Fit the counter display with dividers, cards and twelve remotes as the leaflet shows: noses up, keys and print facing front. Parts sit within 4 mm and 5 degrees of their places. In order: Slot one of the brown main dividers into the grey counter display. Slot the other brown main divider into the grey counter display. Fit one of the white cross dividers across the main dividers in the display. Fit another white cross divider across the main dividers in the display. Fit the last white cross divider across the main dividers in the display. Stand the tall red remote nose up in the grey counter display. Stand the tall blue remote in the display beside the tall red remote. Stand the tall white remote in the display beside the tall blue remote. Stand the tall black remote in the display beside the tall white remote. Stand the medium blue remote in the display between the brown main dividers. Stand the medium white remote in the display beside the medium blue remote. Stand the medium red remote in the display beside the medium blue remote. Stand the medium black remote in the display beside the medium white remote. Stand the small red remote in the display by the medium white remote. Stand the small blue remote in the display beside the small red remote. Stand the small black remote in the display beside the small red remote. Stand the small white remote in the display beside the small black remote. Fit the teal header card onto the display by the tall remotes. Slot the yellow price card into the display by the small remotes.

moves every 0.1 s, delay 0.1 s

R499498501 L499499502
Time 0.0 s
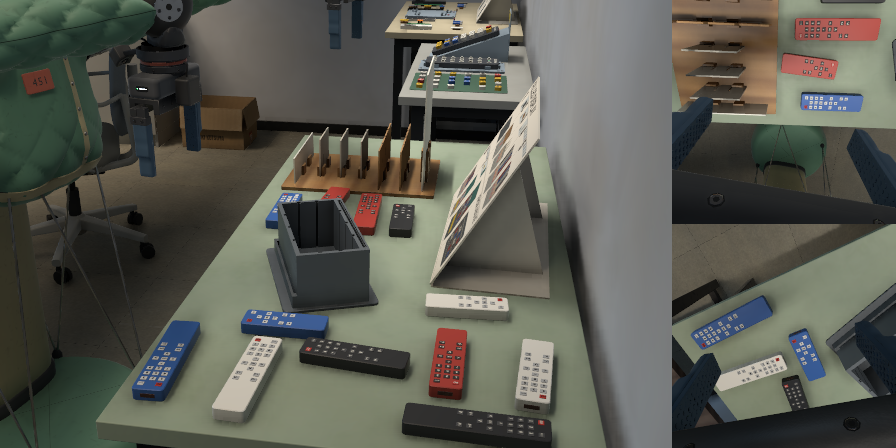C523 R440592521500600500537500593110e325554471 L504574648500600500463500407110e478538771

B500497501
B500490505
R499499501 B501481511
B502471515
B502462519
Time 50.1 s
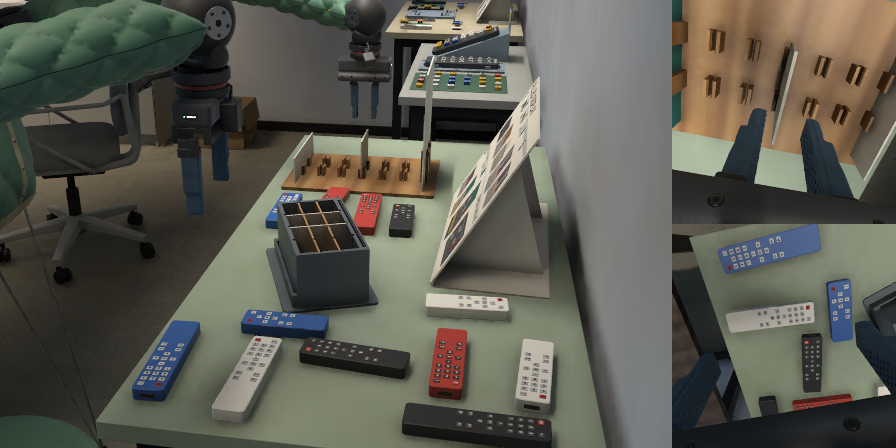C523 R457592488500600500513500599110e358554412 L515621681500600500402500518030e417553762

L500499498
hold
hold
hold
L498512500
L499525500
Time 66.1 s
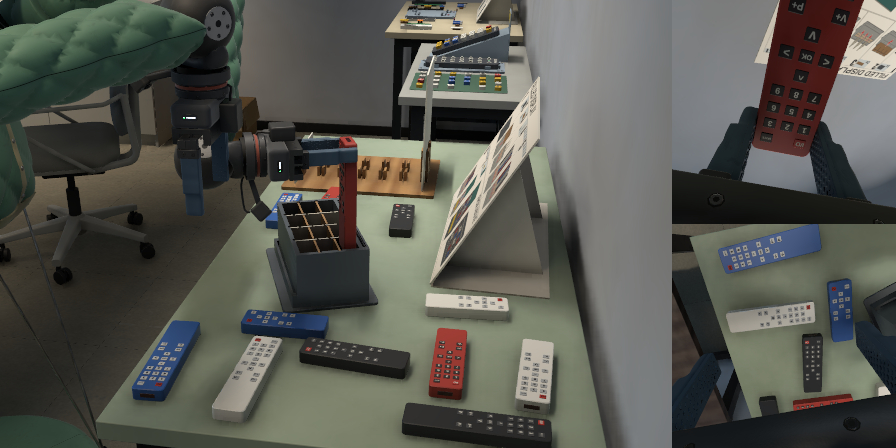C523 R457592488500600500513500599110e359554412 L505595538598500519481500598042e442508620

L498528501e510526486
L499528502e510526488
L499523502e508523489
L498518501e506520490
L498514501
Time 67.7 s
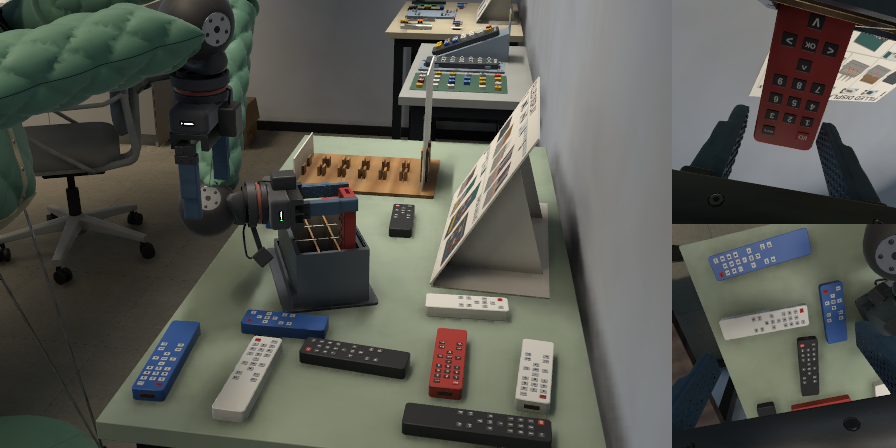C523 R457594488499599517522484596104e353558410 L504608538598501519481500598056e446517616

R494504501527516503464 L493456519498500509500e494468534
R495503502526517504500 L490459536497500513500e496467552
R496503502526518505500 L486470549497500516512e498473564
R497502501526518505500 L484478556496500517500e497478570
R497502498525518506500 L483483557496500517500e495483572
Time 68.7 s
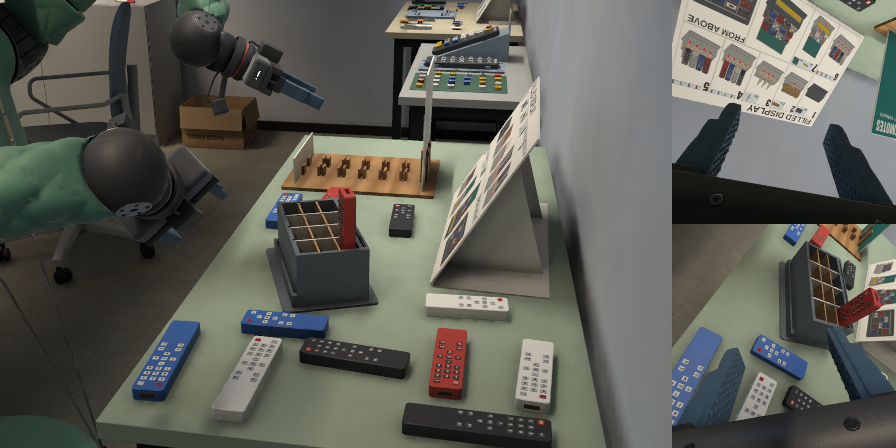C523 R453598486522549585576437517068e320573403 L488584588583554516482500598068e434492690

R497502495522519511500 L480492559497499517500e477508572
R498503494522519512500 L482493554497499516500e477511565
R498503494522519512500 L484494547497500514500e478512555
R498504493521519513500 L488497535498500510500
R498503492520519513500 L492498523499499507500
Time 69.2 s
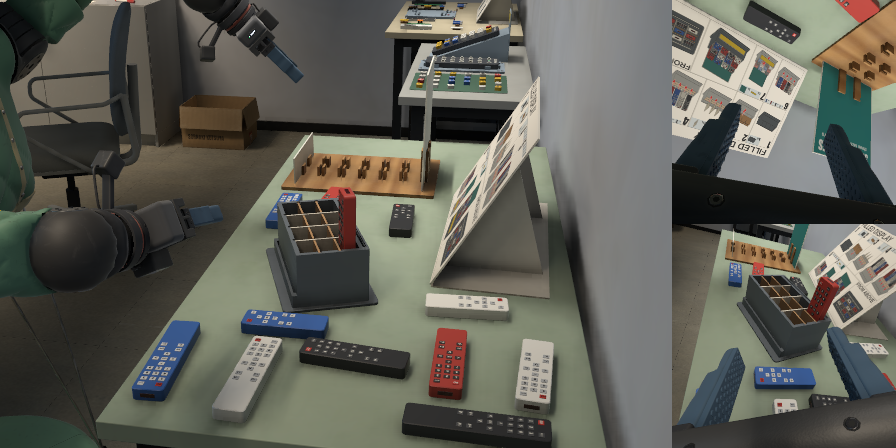C523 R452600483546521587585460465068e305576404 L480581614567574512482501598068e420496724

R498504492520518514500 L496499511
R498505491520518515500
R498505492520518515500
R498505492520518515500
R497506492519518516500
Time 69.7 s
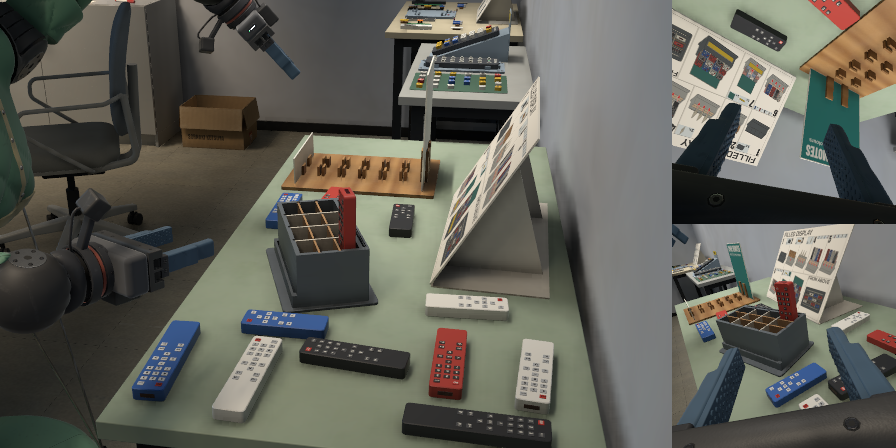C523 R452604478570506571571503430068e294577405 L479581617564576513481500598068e419497727

R497506492519517517500 L499498502
R497507491519517517500
R496508491519517517500
R496509491519516517500
R496509491519516517500
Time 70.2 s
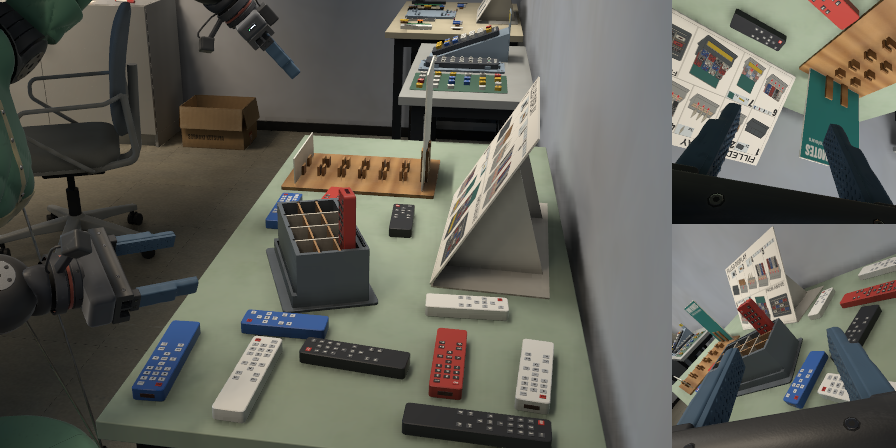C523 R451609472587510548538550422068e285578407 L479581617564576513481500598068e419497727

R495509491517515519500
R494511491517516522500
R493514491516516523500
R494512492516515522500
R493513492516514523500
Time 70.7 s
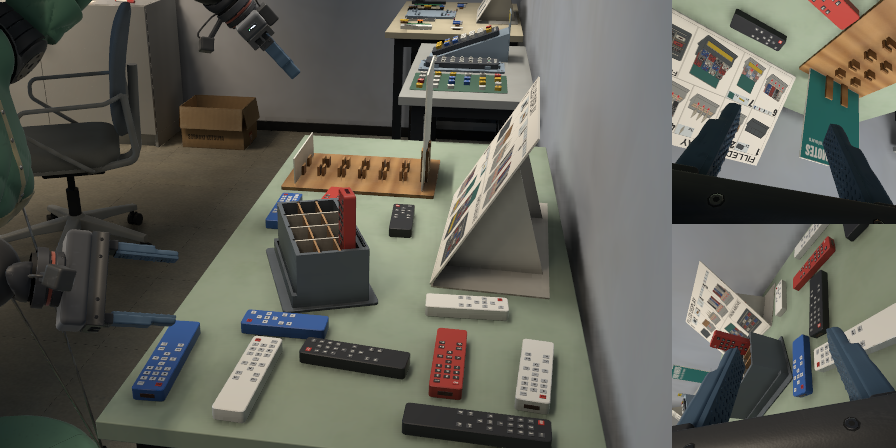C523 R448616467590532529491579439068e281581408 L479580617564576513481500598068e419497727

R493513493515513522500
R493514493515513523500
R492513494514512524500
R491514495514511524500
R491514496515511525500
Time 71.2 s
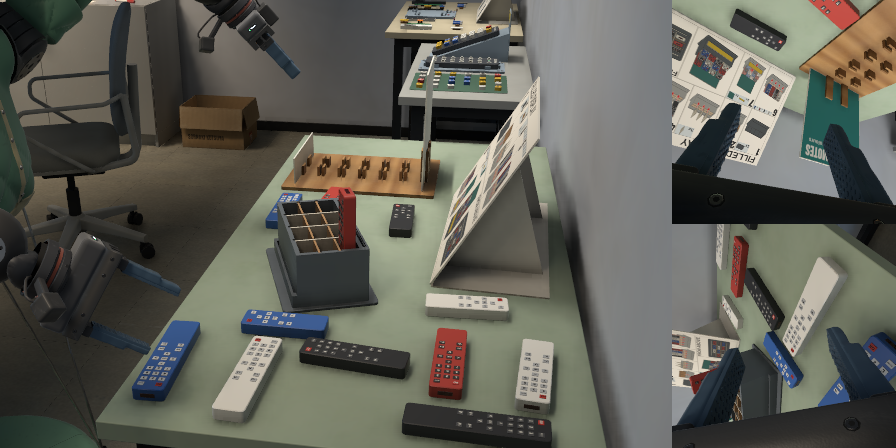C523 R444625463575562523445578470068e285578407 L479581617564576513481500598068e419497727

R492514497514510525500
R491514498514510526500
R491513500514509527500
R491513501513507527500
R491513502513506527500
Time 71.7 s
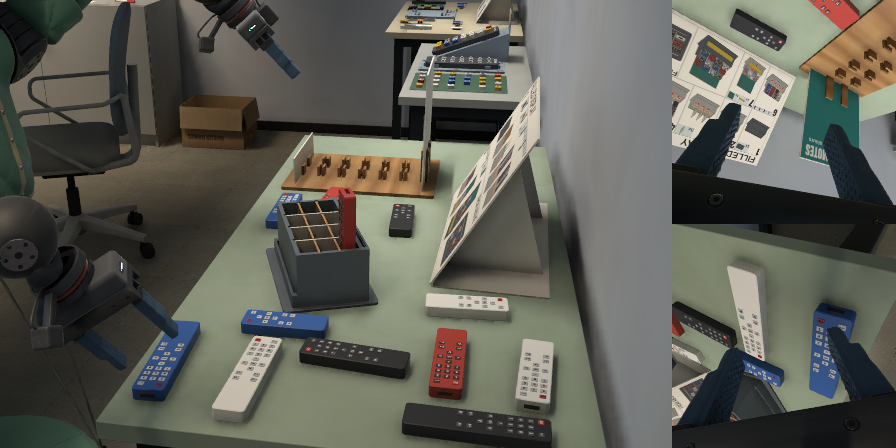C523 R439633462543584533411545501068e296576405 L479581617564576513481500598068e419497727

R492512504513506527500
R492511506513505528500
R493509507512503527500
R496504505507501516500
hold
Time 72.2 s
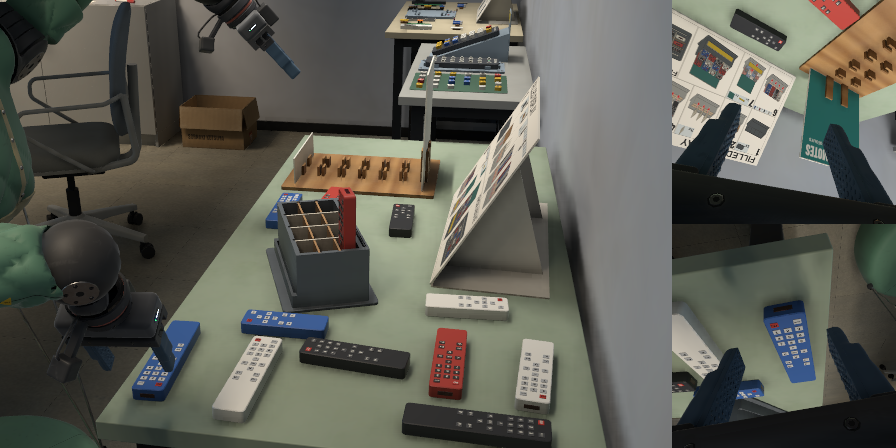C523 R436639464507587549401501513068e311576403 L479581617564576513481500598068e419497727

hold
R499498501500500500500
hold
hold
hold
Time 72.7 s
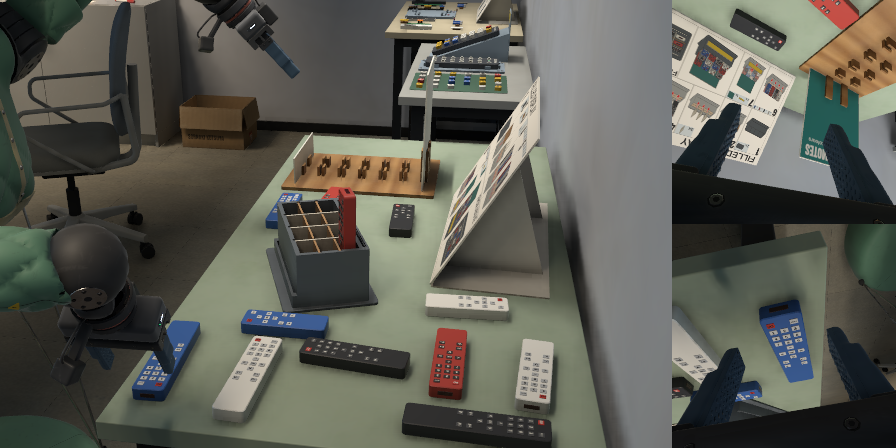C523 R436639464506586550401500513068e311576403 L479581617564576513481500598068e419497727

R499498501
R498497501 L499499501
hold
hold
hold
R501512509
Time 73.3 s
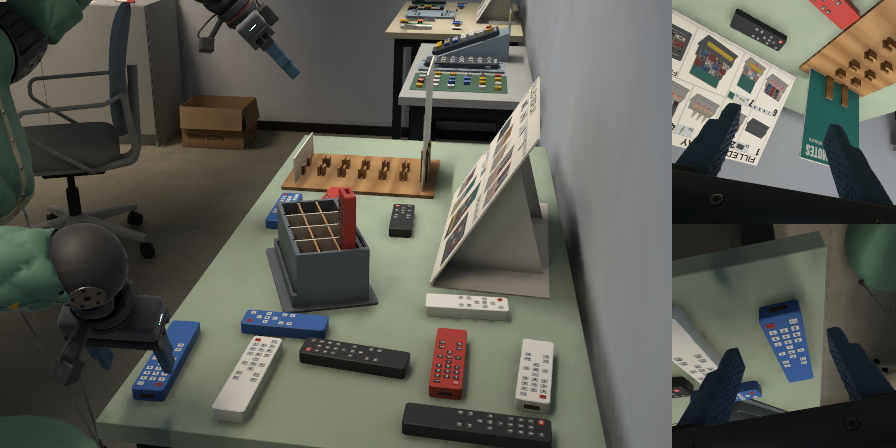C523 R436639464507587550401500513068e311576403 L479581617564576513481500598068e419497727

R502525517 L499499502
R502527517
R501522514e515500500 Le504501495
R501515510
R500508507500500499460
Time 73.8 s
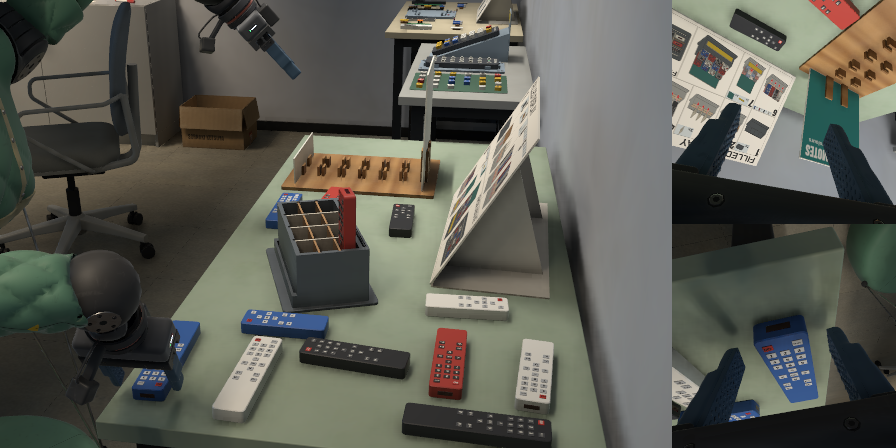C523 R437651471506586550401500513068e317577403 L479581617564576513481500598068e419497727

R499505504500500500460
R499500502500500500460
R499498501500501500460
R499498501499501500460
R500498501499500500490 L499499501
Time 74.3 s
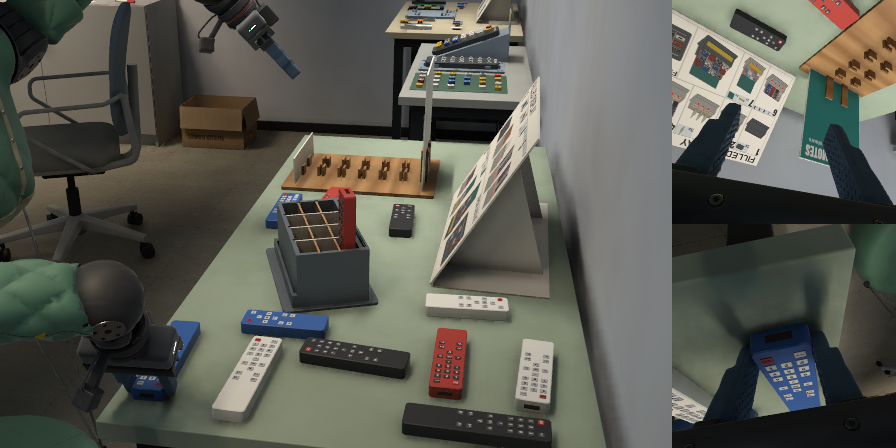C523 R437653472507586550401500514042e317577403 L479581617564576513481500598068e419497727

R500496501500500500490
R500486501500499499490
R500473502499497496500
R504459506497491488500
R509451512495486481500
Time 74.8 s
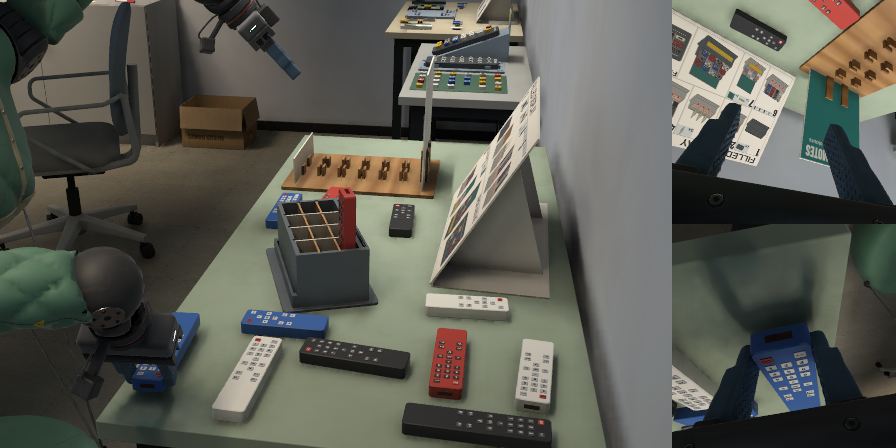C523 R438645472509587549401505510042e315576403 L479581617564576513481500598068e419497727

R515450519493484478500
R520453525492483478500
R524457530491482478500
R526459534490482478500e528490502
R526462535489483479500e532488502
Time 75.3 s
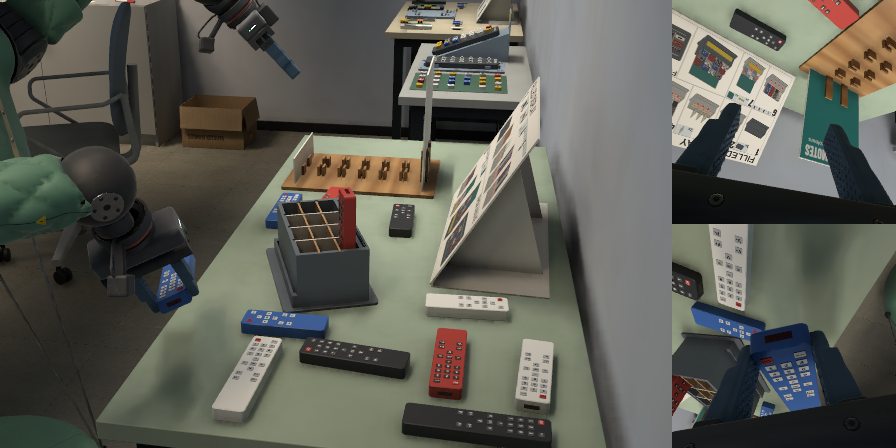C523 R449621484530586541413542475042e322573403 L479581617564576513481500598068e419497727

R526463537488483479500
R528466539487483479500
R528468539487484479500
R530470540485484479500
R530471541484485480500e549485512
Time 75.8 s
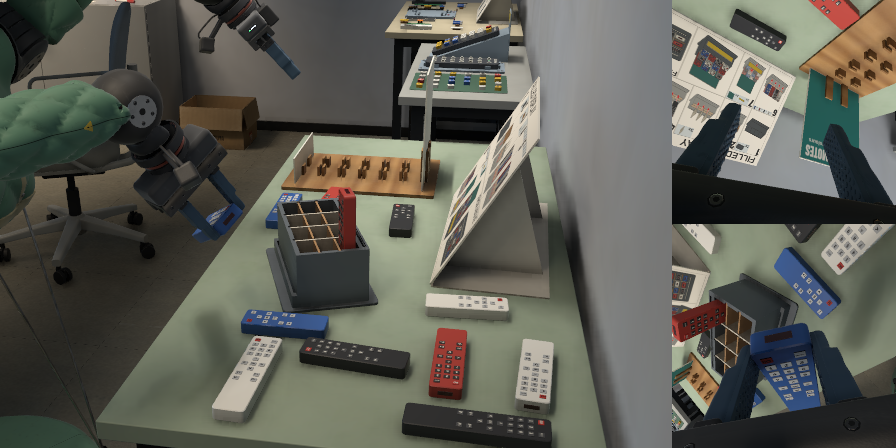C523 R464603504551580533448559439042e342567406 L479581617564576513481500598068e419497727

R530473542484485481500e549482514
R530474543483485481500
R531477543482486481500
R531478543481487481500
R531481543480488482500
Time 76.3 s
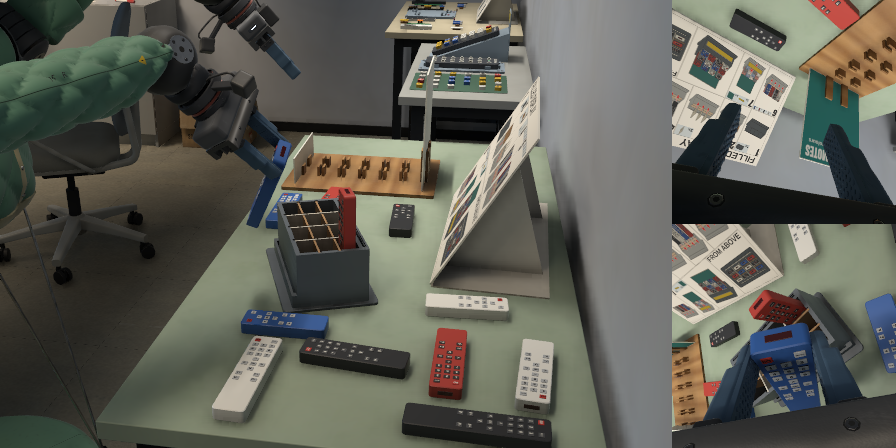C523 R482590527569568525488544411042e369558416 L479581617564576513481500598068e419497727

R531485544480488482500e553486530
R531491543480489484500e550488530
R528496540481491485500e547491531
R519505528485493488500
R511510516489495492500
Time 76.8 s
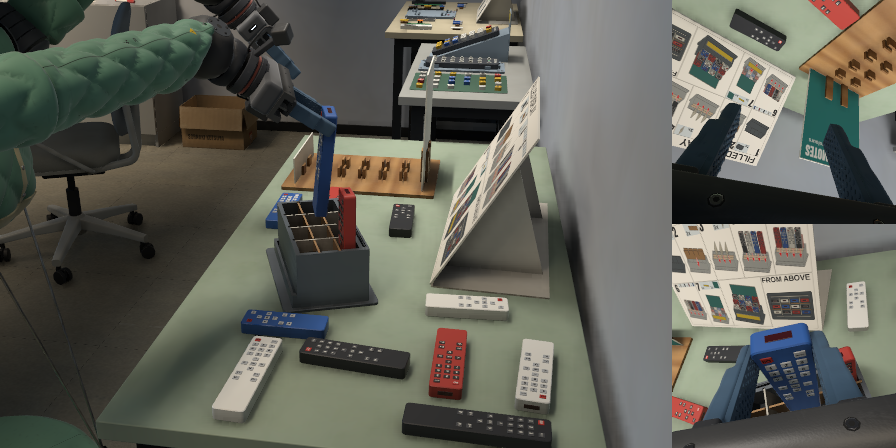C523 R499585549583553518516508402042e392552430 L479581617564576513481500598068e419497727

R503508505495498496500
hold
hold
hold
R500504500499500500500
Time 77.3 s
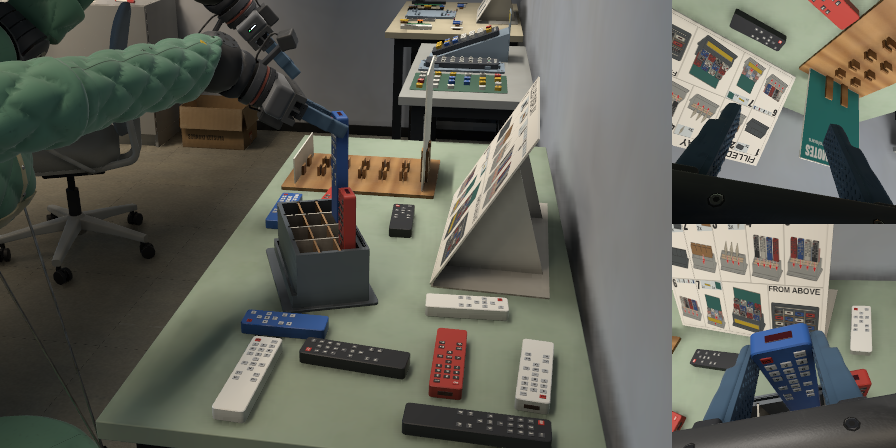C523 R500588551585550517519501402042e394553431 L479581617564576513481500598068e419497727

R501508499
R500512500
R499516500
R498522502499500500500
R498526504498500500500
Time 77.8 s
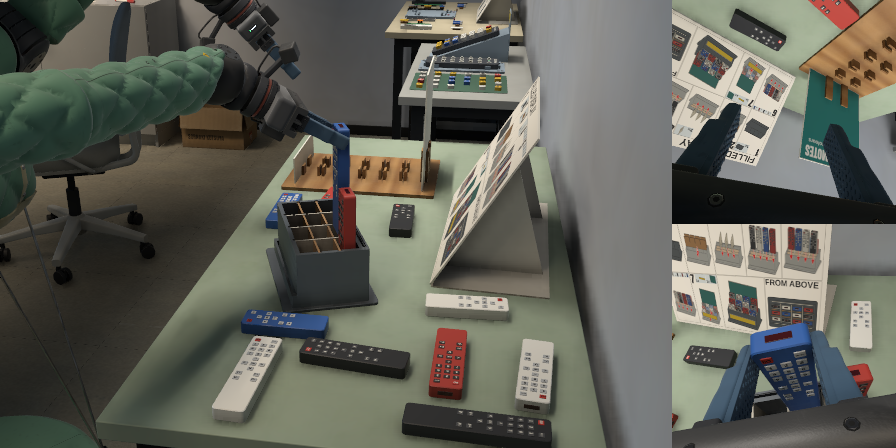C523 R501595551585550516519500402042e396557431 L479581617564576513481500598068e419497727

R499527504498500500500
R499527502
R498523501
R498519500
R499514498501500500500
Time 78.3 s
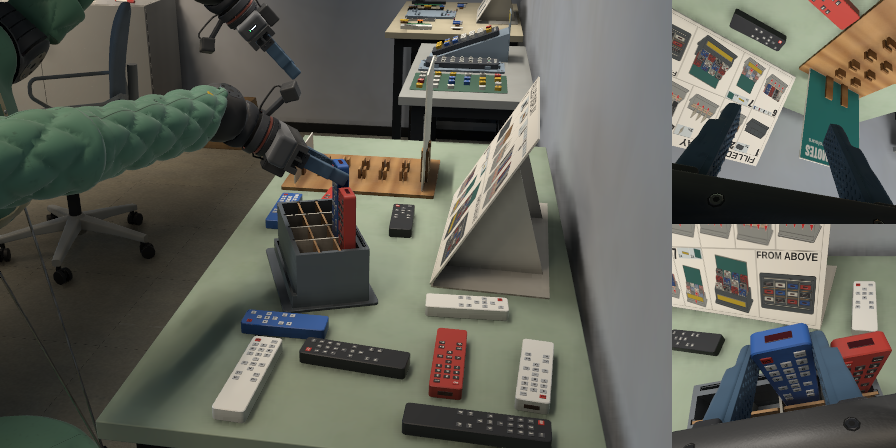C523 R501610552585551515519498402042e398565432 L479581617564576513481500598068e419497727

R499510497502500500500
R499505498
R499501500501500500510e503501503
R499500501500500500503
hold
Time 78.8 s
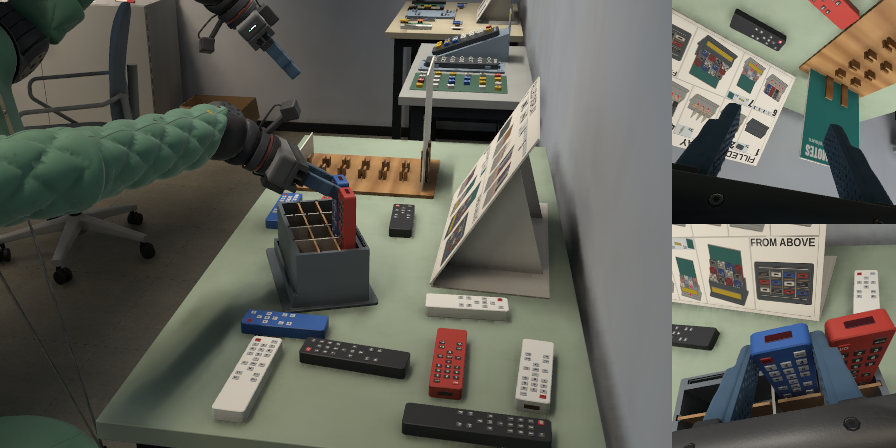C523 R501615551585551516519500402052e397567431 L479581617564576513481500598068e419497727

hold
hold
hold
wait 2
R499489501
R500478500
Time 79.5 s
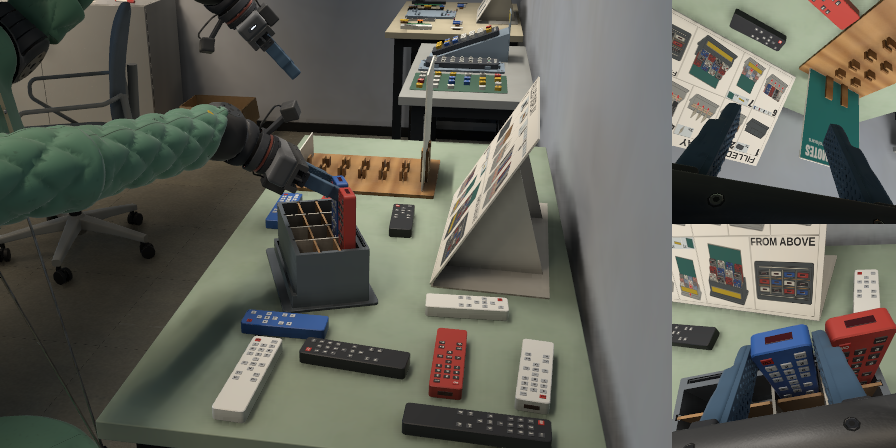C523 R501614551585551516519500402045e397566431 L479581617564576513481500598068e419497727

R501469497500500501500
R503466491500501503500 L499499499500501500500
R513475473500503507500 L499503490500505501500
R523487455500505511523 L499509478501511501500
R528498445500506512500 L500516463502517501500e521508479
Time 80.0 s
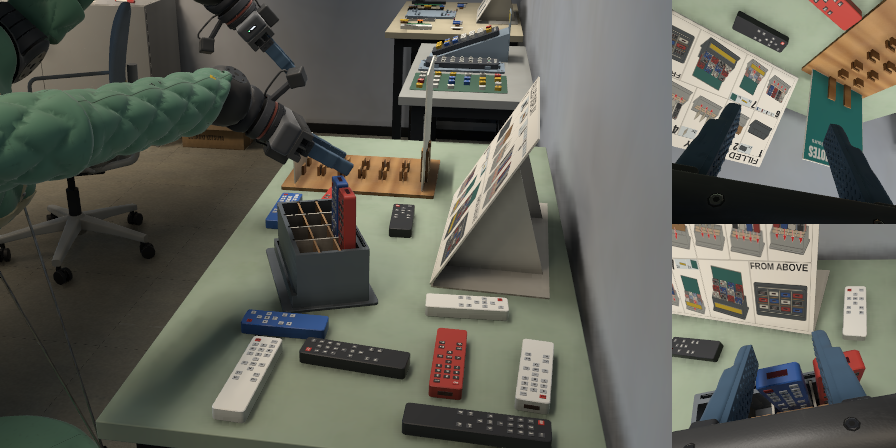C523 R505601542581557514516501401045e392556428 L479582614564576509486500599068e422498725

R529504443500506512500e491492496 L501520451502523502500e526509472
R528508443500505512500 L500523443502526502500e530513470
R526509447500505512500 L499523443501527502500e530516469
R526511448500506512500 L498523442501528502500e529518468
R526512448500506512500 L498523443501528502500e529519467
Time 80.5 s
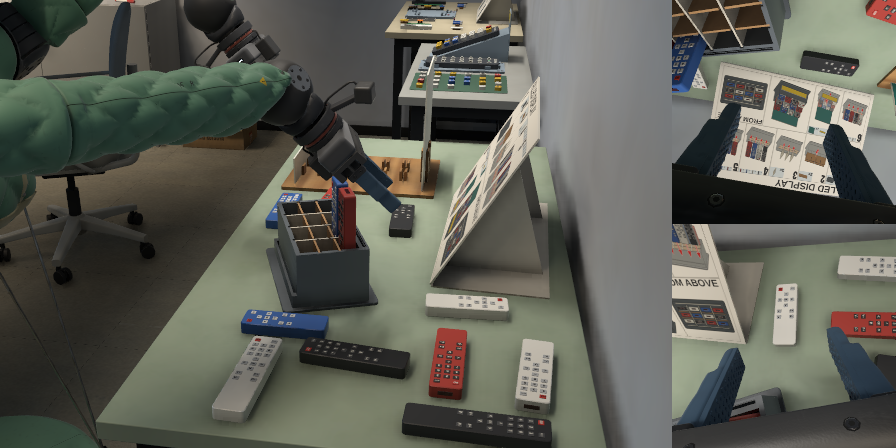C523 R521605512567574507505504400068e388554426 L480594586560579485530496595068e435503709

R526514447499505512500 L498524442501528502500e529521465
R527516447499505512500 L497524441501529502500e529523463
R526517449500506512500 L497524443501528502500e527524462
R527517448500506512500 L497524443501528502500e526525459
R526519448499506512500 L496525443501529502500e525527457
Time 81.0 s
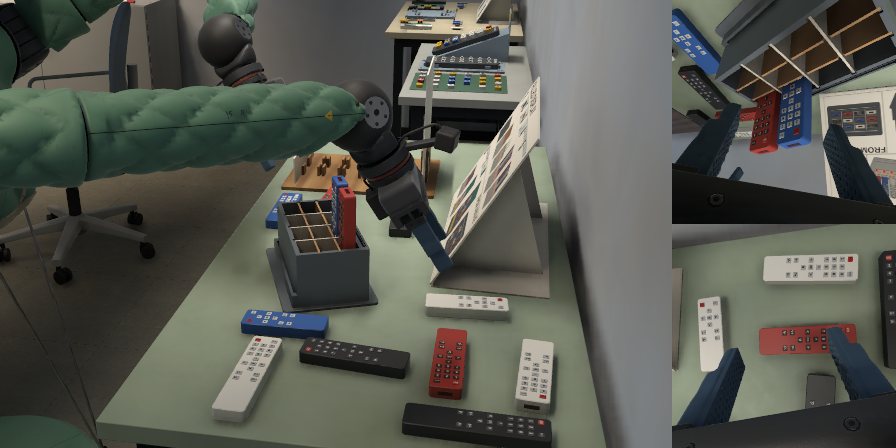C523 R536615482548588501494505400068e394556430 L479608554541582461574495567068e448512688

R525520451499506512500 L496524445501528502500
R526522451499506512500 L495526445501528502500
R525525452499505512500 L495527445502529502500
R522527458499505511500 L496528447502528502500
R519527466499505509500e542523541 L495529448501528502500
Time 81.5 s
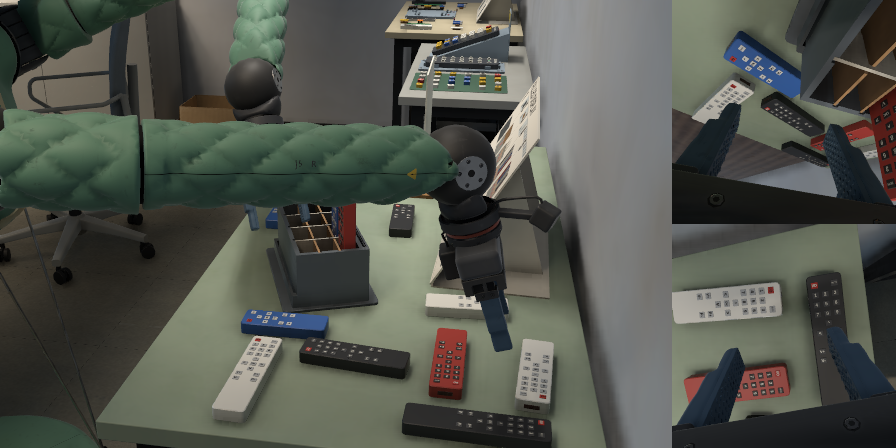C523 R550628455527596498484503401068e410563443 L477623523514585450598497521068e460531666

R513523478499504507500 L494529454501526502500
R506516489499502504500 L494526463501522502500
R501507496499501502500 L493521473500517501500
L495515485500511500500
L497506494500505500500
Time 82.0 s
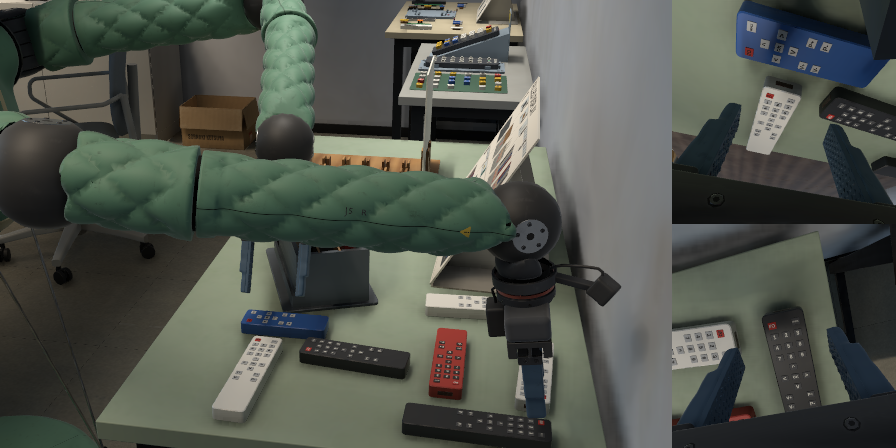C523 R555638445517599497479501402068e418568451 L474638503490587451598500480068e465556651

L498501499
L499499501499500500500
L500499501
hold
R499498501
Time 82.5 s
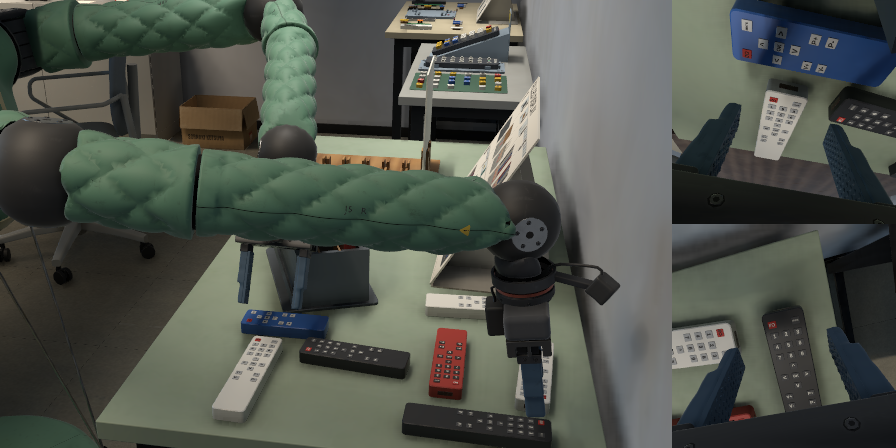C523 R555638446517599497479500402068e418568451 L474639502489587451597500477068e466558650

hold
L498497501
R498496501 L498497501
hold
hold
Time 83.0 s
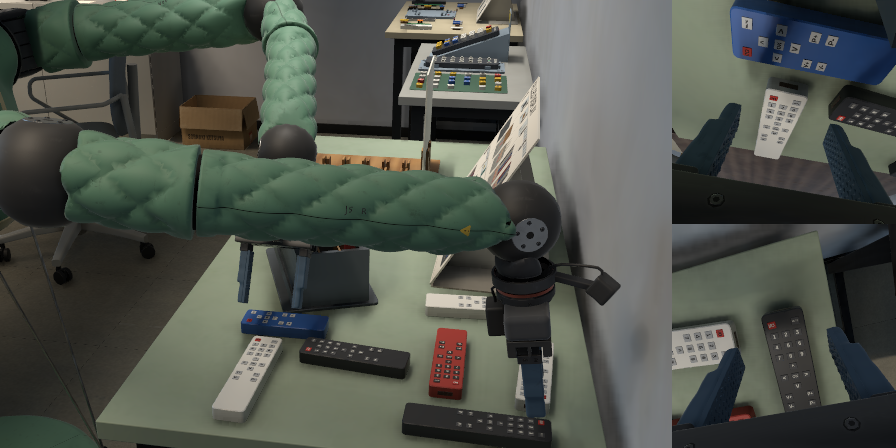C523 R555638445517599497479500402068e418568451 L474639501489587451597500478068e466558650

L499498501
hold
L498505497
L497518490e501519479
L496526485
L496524486
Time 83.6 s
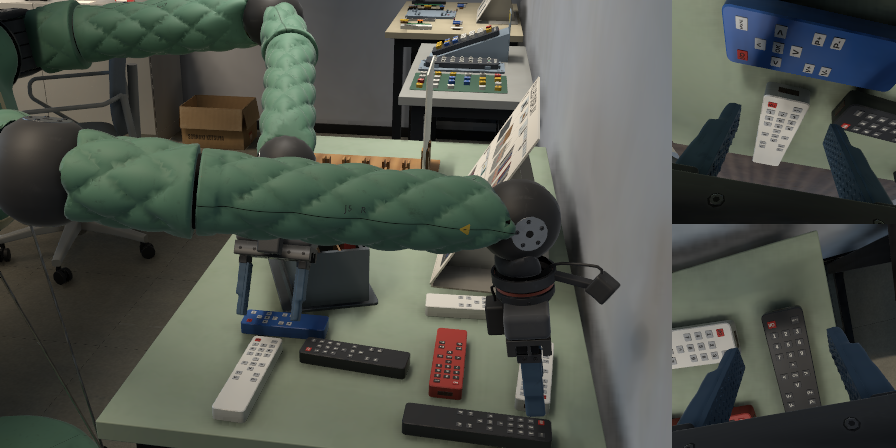C523 R555638445517599497479500402068e418568451 L473646497488587451597500477068e466561645

L497519490
L497512494
L498506497500500499460
L498501499500500499460
L499499500500500500460
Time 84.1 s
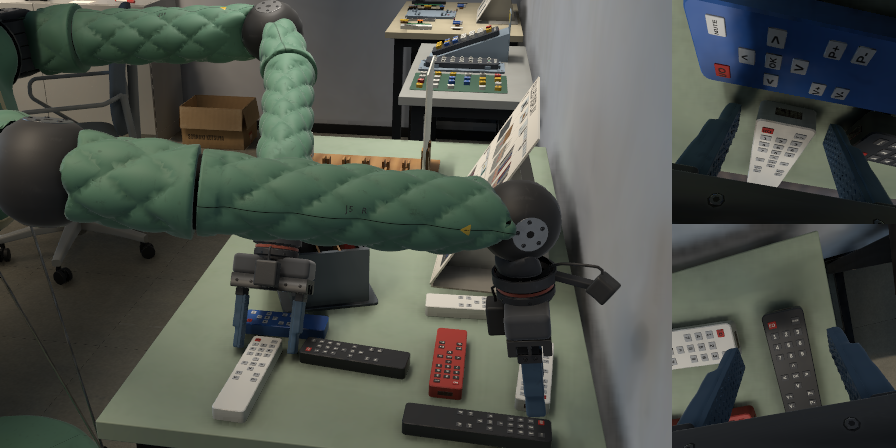C523 R555638446517599497479500402068e418568451 L472653494489587451597500477068e465565641

hold
L499498501500500500460
L499498501500500500490
L498492502500500499490
L497481502501501499490
L492468507505504495500
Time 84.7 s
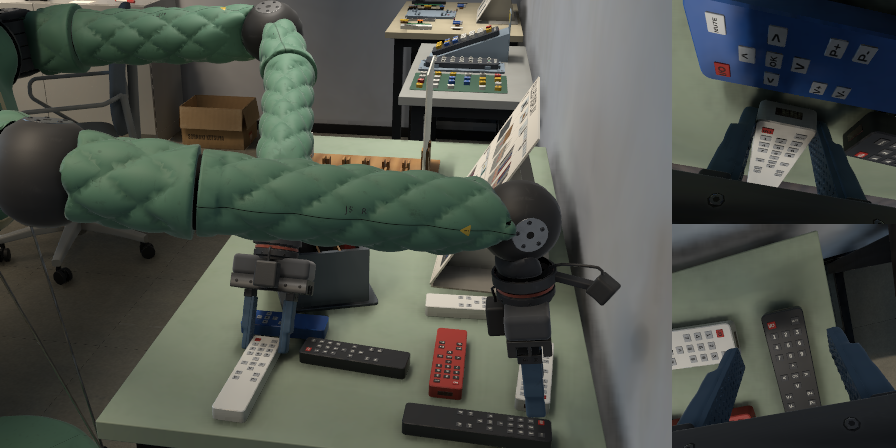C523 R555638445517599497479500402068e418568451 L472651494489587452597499477042e465563641

L484458516512509488500
L482452526516512483500e487438488
L486450533518514482500e483436491
L493450539519514482500
L499452542519514482500
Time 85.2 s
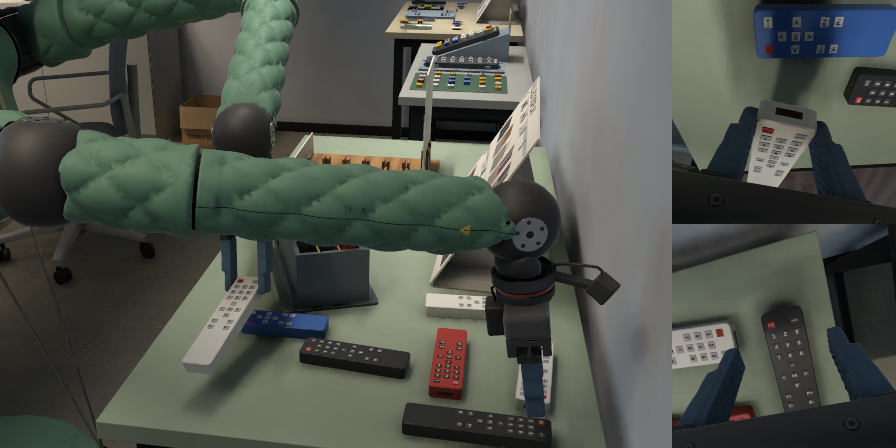C523 R555638445517598497479500402068e418568451 L466628506506597475588483456042e457528639

L504452545519515481500
L508453547519515481500
L510454548518514481500e476454507
L512456548518513482500e475457508
L516457548519514482500e475461510
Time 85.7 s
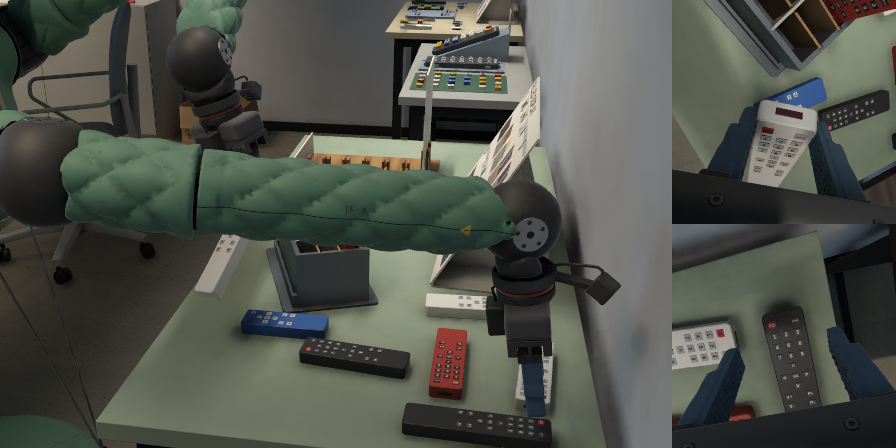C523 R555638445517599497479500402068e418568451 L470604530538592502565475428042e443499646

L520460549519514481500e476467513
L525463550518514481500e477470515
L529467551519514481500
L534477546518514481500
L538491537517513483500
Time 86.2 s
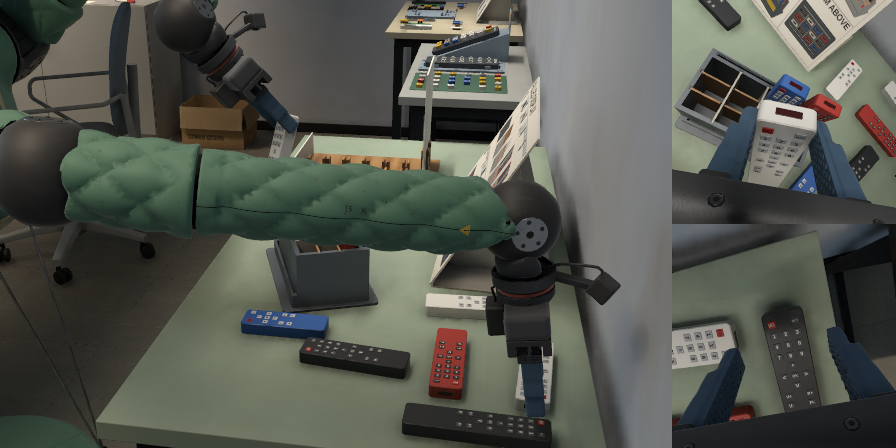C523 R555638445517599497479500402068e419568451 L483585556570570516535486407042e429481656

L536503525515511485500
L527511512511508489500
L515511503507505493500e508510481
L505504501e506507487
hold
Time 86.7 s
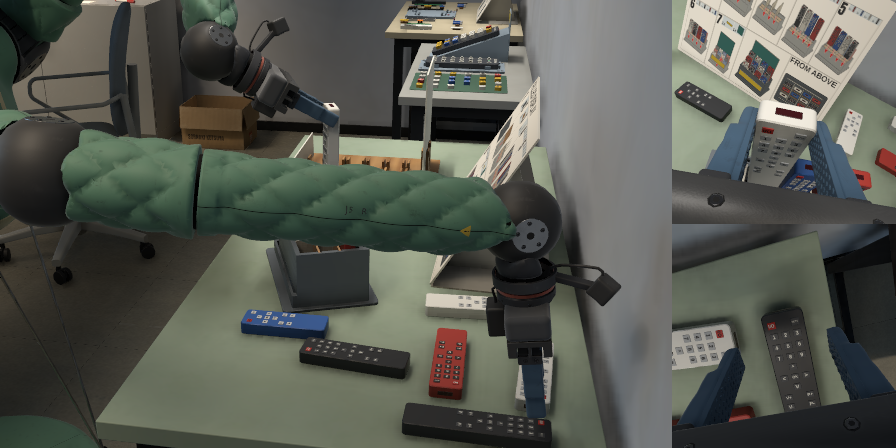C523 R555638445517599497479500402068e419568451 L498589564585550516519500402042e429481652

hold
hold
L500499501
hold
L501500500
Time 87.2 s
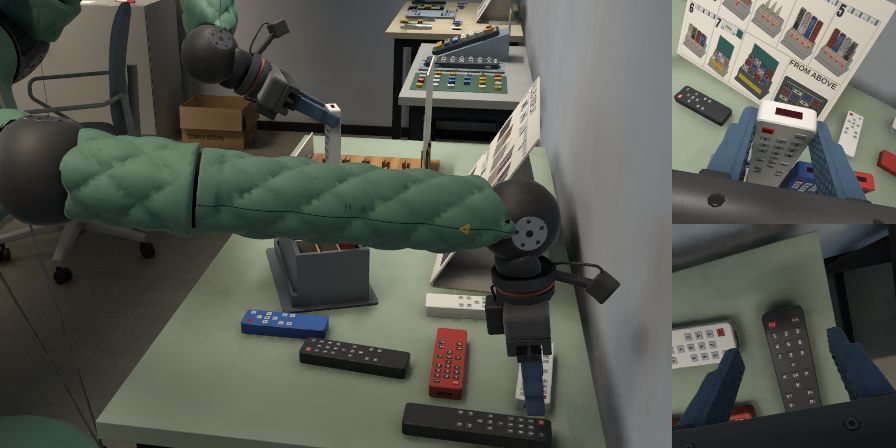C523 R555638445517599497479500402068e419568451 L498588564585550516519500402042e429481652

hold
hold
hold
L499501502500499500500
L499505503
L499511502e518521499
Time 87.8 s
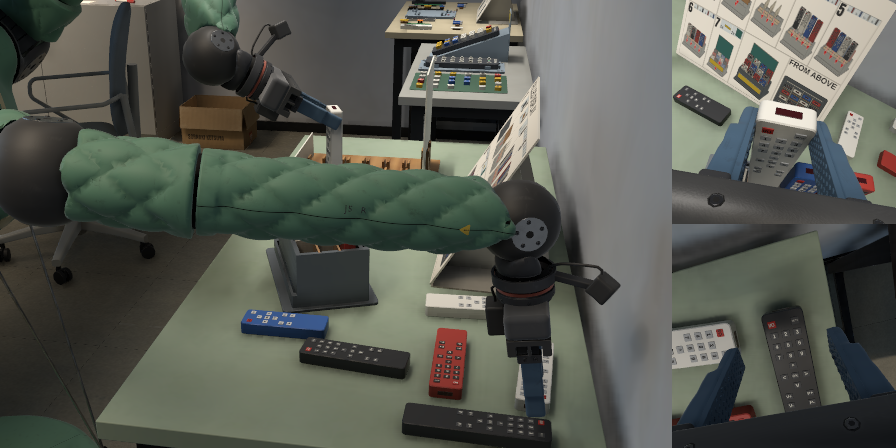C523 R555638445517598497479500402068e419568451 L498590564585550517519500402042e430482652

L499516502e526531504
L499522503499500500500e525530501
L499526504498500499500
L498527503498500499500
L497528502
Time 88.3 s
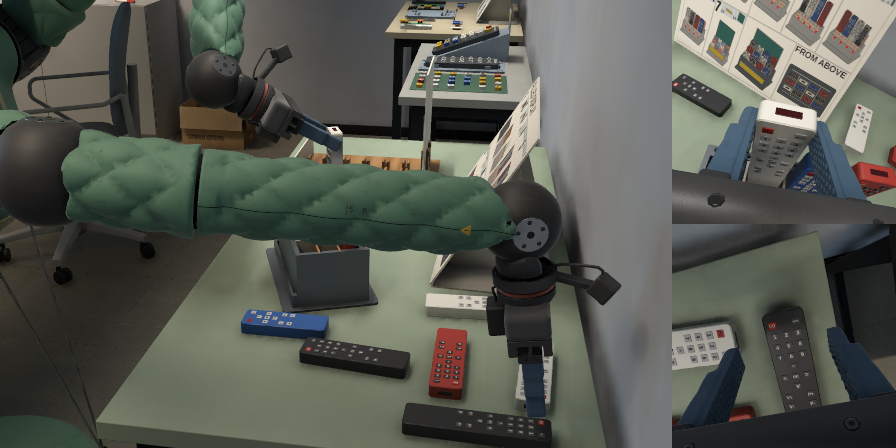C523 R555638446517599497479500402068e418568451 L498601565585550516520499402042e439493653

L498524501e522531497
L499519500e524535503
L500515500501500500500e519528500
L499510500502500500500
L498505499
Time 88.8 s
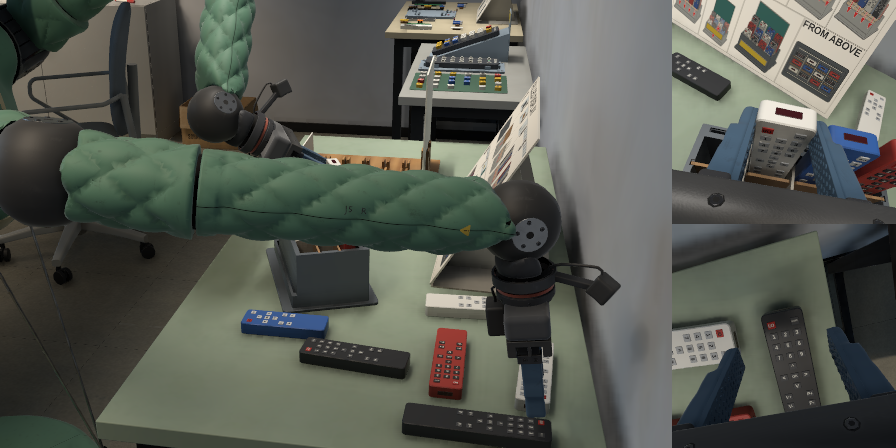C523 R555638446517599497479500402068e418568451 L498613564585550517520499402042e446504652

L498501500501500500510
L499499501500500500503
hold
hold
hold
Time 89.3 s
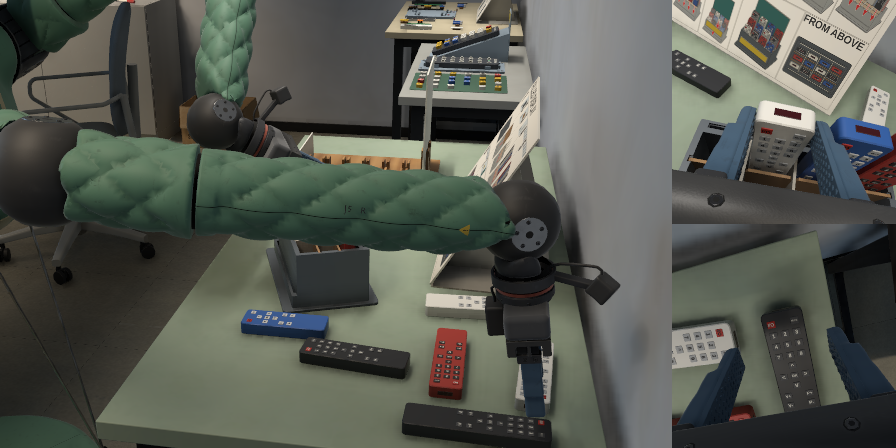C523 R555638445517599497479500402068e418568451 L498614564585550517520500402045e447504652

hold
hold
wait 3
L498498502
hold
hold
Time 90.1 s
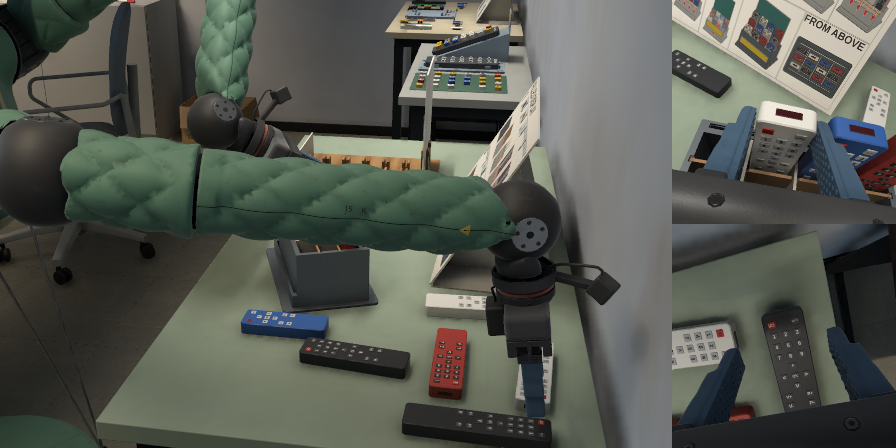C523 R555638445517599497479500402068e418568451 L498614564585550517520500402045e447504652

hold
R501513501 L499490501
R504528501 L499483501
R504532501499500500500 L499481501
R503524501 L499483501
R501516500 L499484501
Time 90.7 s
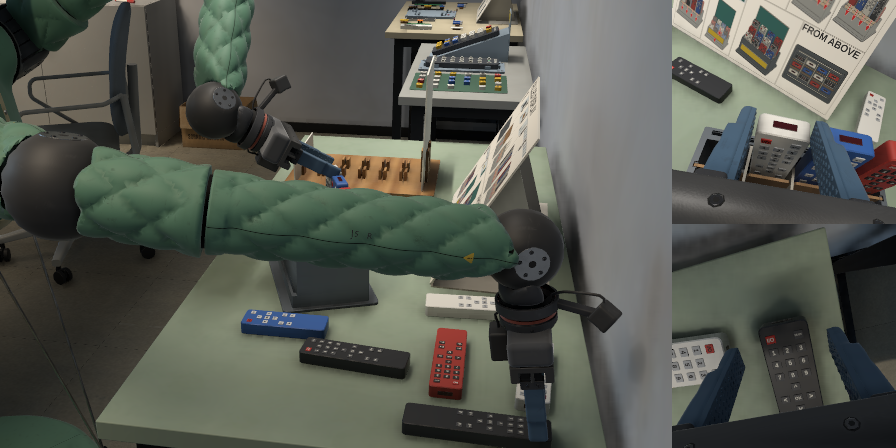C523 R557649445517599496479500402068e421575454 L498608564585550517520500402045e444500654

R500510501500500500460e514514520 L498486501
R499504501500500500460 L498492501
R499499502500500499460 L499496501
R499498502500500499460 L500498501
R499496501500500500490 L499497502500499501523
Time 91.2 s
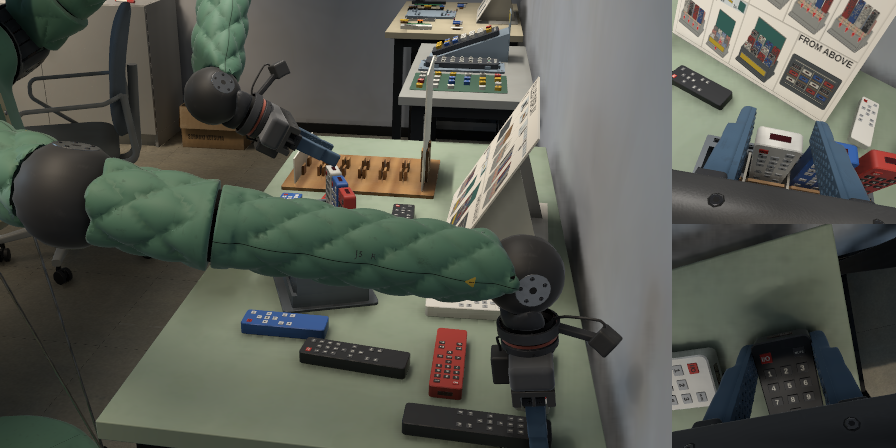C523 R558654445517598496479500402042e422576456 L497604564585550517520500402045e443499655

R497486502500500499490 L498492508497496503500
R493473503500500497490 L496486516493493506500
R484463507499499493500 L492488528490491509500
R474460512499498490500e469481466 L489494539488488511500e502508545
R468459517500497488500e463481463 L487502547486486513500e502513552
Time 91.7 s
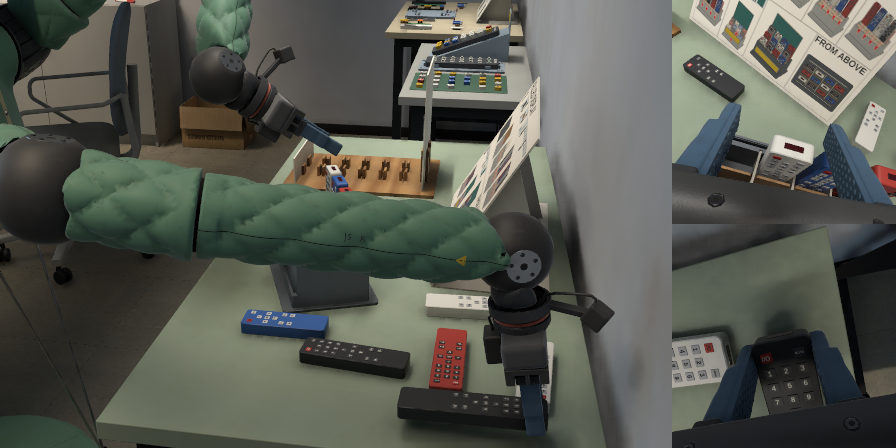C523 R553643447524597495480500402042e410568442 L496600573577561520531492405068e442498672

R465456524501497487500e459484465 L487509552484484515500e503521561
R463456530501497486500e459487467 L487515556483483517500e501528567
R463457536501497485500e460490472 L486518556483482518500e498532569
R463459540500496485500e464493477 L485520555483482517500e494535568
R465462541500496485500e470495482 L485521552483483516500e491537565
